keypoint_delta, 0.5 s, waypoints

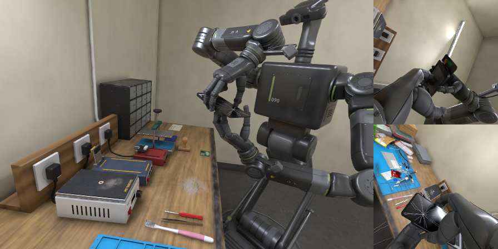R 117 105 534, -6 99 13, -92 -1 -39, 69, tips 14 5 124, 24 89 125, 6 90 126, -10 43 56, -22 41 51. L 162 119 563, -10 -97 22, 92 0 39, 66, tips 15 -6 125, 21 -87 125, 4 -88 126, -13 -88 122, -27 -88 110. Camera 431, 3 31 95, 100 -9 0

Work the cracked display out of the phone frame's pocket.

R500501500487500495514500506t504537494i499480499m500481497r500500500l501499501 L503495492505501503497500499t500501500i500500501m499501499r500500500l500498499
